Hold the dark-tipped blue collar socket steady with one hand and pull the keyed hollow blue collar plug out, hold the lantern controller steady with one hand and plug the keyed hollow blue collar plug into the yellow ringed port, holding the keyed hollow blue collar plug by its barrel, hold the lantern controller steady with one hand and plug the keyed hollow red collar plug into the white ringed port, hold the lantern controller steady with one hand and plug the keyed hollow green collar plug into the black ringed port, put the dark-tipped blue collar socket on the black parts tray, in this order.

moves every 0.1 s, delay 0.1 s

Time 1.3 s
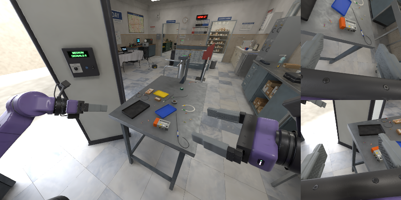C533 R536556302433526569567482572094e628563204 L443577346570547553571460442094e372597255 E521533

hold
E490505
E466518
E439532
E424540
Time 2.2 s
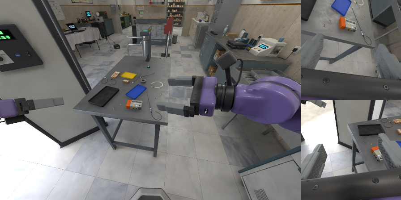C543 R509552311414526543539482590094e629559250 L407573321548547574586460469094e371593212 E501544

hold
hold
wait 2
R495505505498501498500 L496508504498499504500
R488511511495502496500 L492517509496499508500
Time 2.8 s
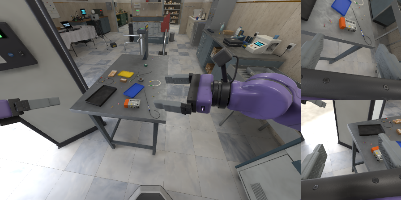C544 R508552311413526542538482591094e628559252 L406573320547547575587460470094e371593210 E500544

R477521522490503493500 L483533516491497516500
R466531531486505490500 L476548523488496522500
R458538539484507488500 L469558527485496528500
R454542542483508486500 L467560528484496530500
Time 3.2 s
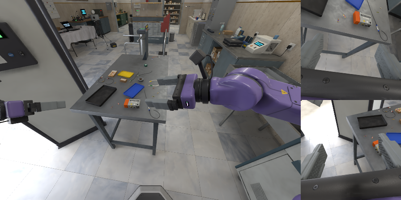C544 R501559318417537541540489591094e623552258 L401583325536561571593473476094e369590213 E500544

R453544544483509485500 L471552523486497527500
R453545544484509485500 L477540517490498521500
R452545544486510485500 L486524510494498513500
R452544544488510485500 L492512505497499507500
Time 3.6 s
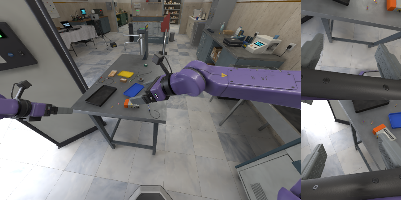C544 R486573332428557539547499588094e605537273 L392599332515577562598496481094e367584220 E500544

R453543543490510485500
R456540540491509486500 L499502500
R464532533494507489500
R473524524496505492500
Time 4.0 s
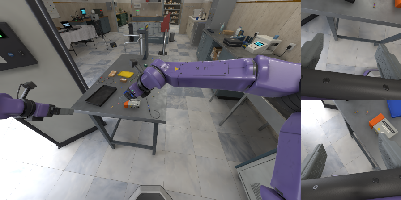C544 R474584344441571538554501584094e581533286 L391601333511579561598500482094e366583222 E500544

R484514514
R493507507499502498500
hold
hold
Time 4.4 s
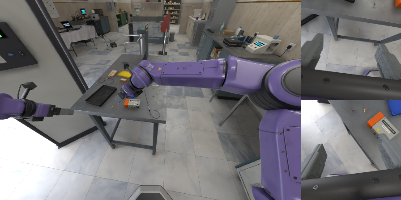C544 R467591350448577537558500581094e569535291 L391601333511579561598500482094e366583222 E500544

hold
hold
B497500495
B489500481
L501499499 B479501463
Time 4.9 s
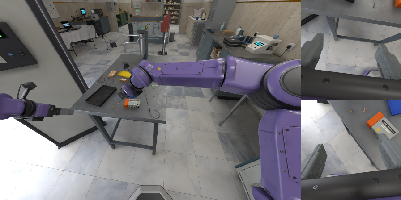C544 R467591350448577537558500581094e569535291 L391601333511579561598500482094e366583222 E500544

L502497498 B471501448
R503497497 L503497498 B467502443
R502498498 B468502445
B474501456
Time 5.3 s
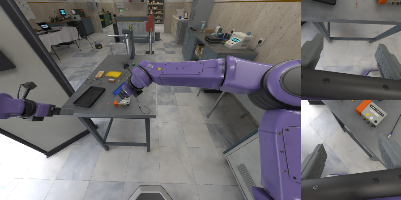C544 R466591351448577537558500581094e568535291 L391601333511579561598500481094e366583222 E500544

B485500475
L498502502 B496500490
R497502503 L498502502 B505500492
B513500483
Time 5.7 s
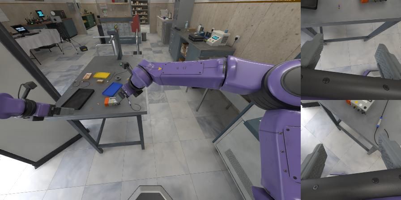C544 R467590351448576538558500581094e569535292 L391601334511579561598500482094e366583223 E500544

R501501502 B520500470
B526499460
L503500503 B532499451
R502501502 B537498444
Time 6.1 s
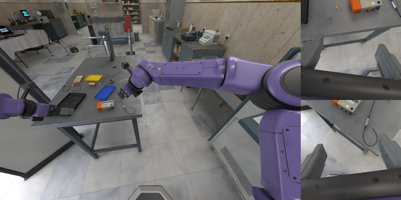C544 R467590351448577538558500581094e570535292 L391601333512578561598500481094e367583227 E500544

B542498436
B546497431
B549497426
R503500501 B551496422
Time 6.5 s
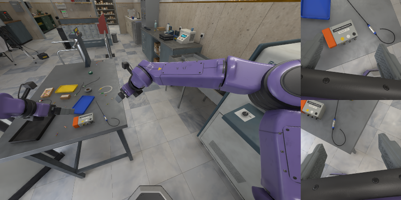C544 R467591351448577538558500581094e569535291 L392601333512579561598500481094e367583223 E500544

B552496421
B553496421
B552496422
B551496423
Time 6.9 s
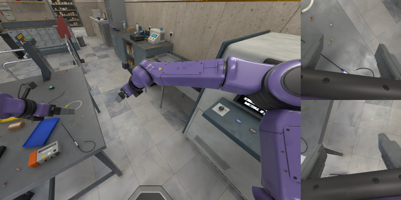C544 R467591351448577537558500581094e569535291 L391601333512579561598500481094e366583222 E500544

B549496428
B546497433
L501499499 B541497439
R500499498 B536498445
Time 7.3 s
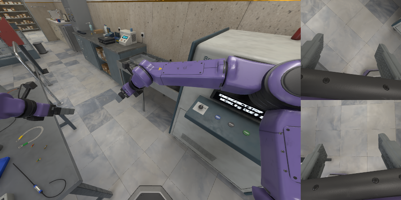C544 R467591350448577537558500581094e571535291 L391601333512579560598500481094e367583228 E500544

B531498454
R499499498 B525498463
L499499498 B519499472
L499499497 B512499484
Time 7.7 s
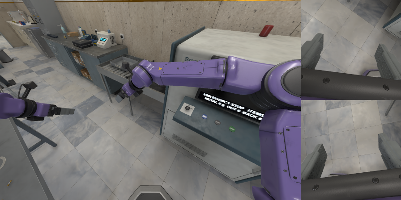C544 R467591350448577537558500581094e569535290 L391601333511579560598500482094e366583222 E500544

R498499497 L498499496 B505499493
B503499500
B505499505
B510499511
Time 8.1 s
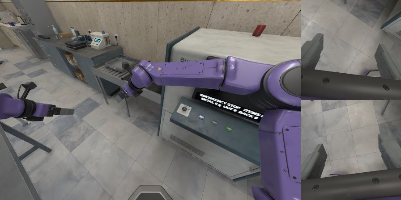C544 R467591351448577537558500581094e569535291 L391601333511579561598500482094e366583222 E500544

B515499518
R500501503 B520500525
R499500501 L499501501 B524500532
B528500537
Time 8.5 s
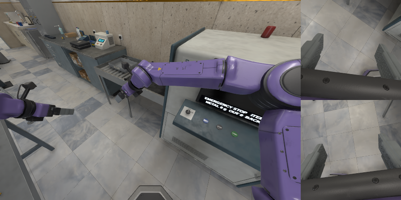C544 R466591351448576538558500581094e568535293 L391601333511579561598500482094e366583222 E500544

B533501543
R499501501 L499500500 B537501550
B541502554
B545503558
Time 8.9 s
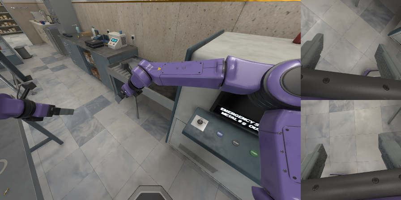C544 R466590351448576538558500581094e568535292 L391601333511579561598500482094e366583222 E500544

B548503562
R499500500 B551504564
B555504568
R499500500500499500500 B559505570
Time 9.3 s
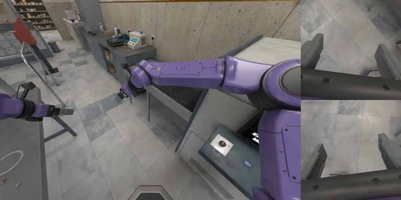C544 R466591351448576538558500581094e568535291 L391601333511579561598500482094e366583222 E500544

B561505572
B563505575
B566506576
L499500499 B568506579
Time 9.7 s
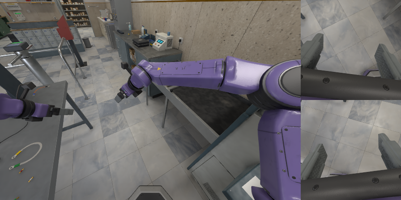C544 R466591350447576537558500582094e568536291 L391601333511579561598500482094e366583222 E500544

B569506579
B571506580
B572506581
B573506583
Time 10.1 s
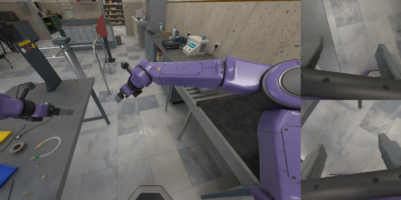C544 R466591350447576537558500582094e568536291 L391601333511579561598500482094e366583222 E500544

B574507584
B574507585
B574507583
B574507583
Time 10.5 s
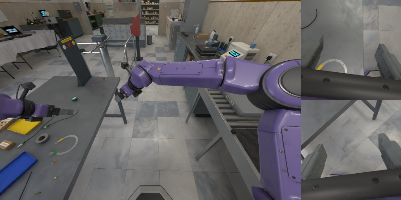C544 R466591350447576537558500582094e568536291 L391601333511579561598500482094e366583221 E500544

L499500499 B573507583
B572506582
B571506580
B570506580
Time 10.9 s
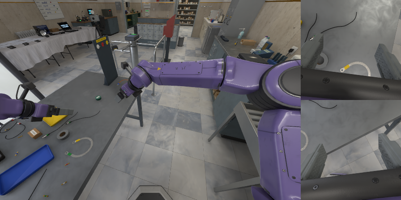C544 R466591350447576537558500582094e568536291 L390601332511579561598500482094e366583221 E500544

B568506578
B566506574
B564505571
B562505567
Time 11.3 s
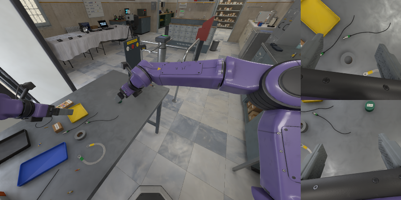C544 R466591350447577537558500582094e568536291 L390601332511579561598500482094e366583221 E500544

L500500500 B559504565
L500500500 B556504561
B553503558
B550503554
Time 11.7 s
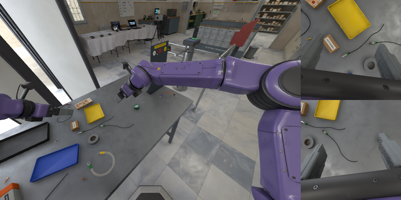C544 R466591350447577537558500582094e568536291 L391601333511579561598500481094e366583221 E500544

B547503550
B543502545
R501499499 B539502540
L501499499 B535501536
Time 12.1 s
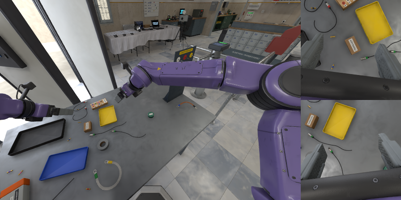C544 R466591350447577537558500582094e568536291 L391601333511579561598500482094e366583221 E500544

L501499499 B531501531
B526501527
B522501523
B518500517
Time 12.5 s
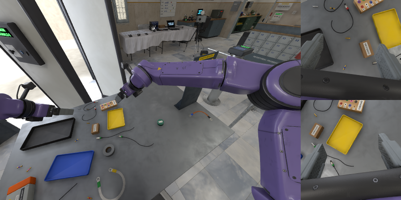C544 R466591350447577537558500582094e569536291 L391601333511579561598500482094e366583221 E500544

R501499499500501500500 L501499500 B513500512
Re498496497 B509500509
hold
B501500505
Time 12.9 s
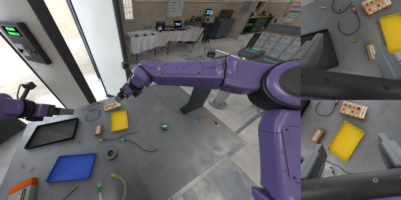C544 R466591350448577537558500581094e569535291 L391601333512579561598500481094e366583222 E500544

B500500511
B500500521
B500500530
L499501499 B500500538
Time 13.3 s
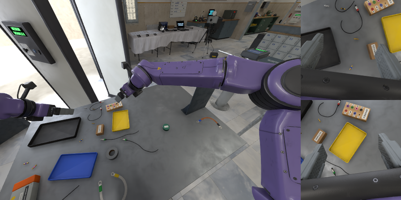C544 R466590350448576537558500581094e568535291 L391601333511579561598500482094e366583222 E500544

R499500500 B500500545
R499500499 L499500498 B500500552
B499500558
B499500564
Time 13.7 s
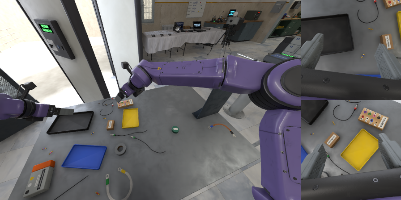C544 R466591350448577537558500581094e568535291 L391601333511579561598500482094e366583222 E500544

B500500570
B500500575
R499500500 L499500500 B500500577
B499500580
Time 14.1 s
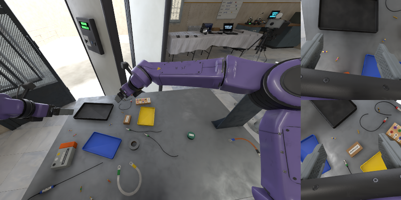C544 R466591350448577537558500581094e568535291 L391601333511579561598500482094e366583222 E500544

R500499499500499500500 L500499499 B499500582
R500499499 B499500583
B500500582
B500500581
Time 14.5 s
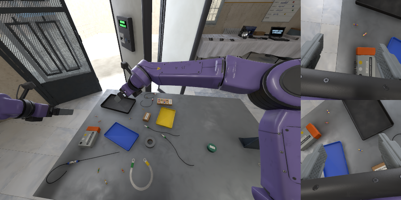C544 R466591350448577537558500582094e568535291 L391601333511579561598500482094e366583222 E500544

B500500578
B499500574
B499500570
B500500565
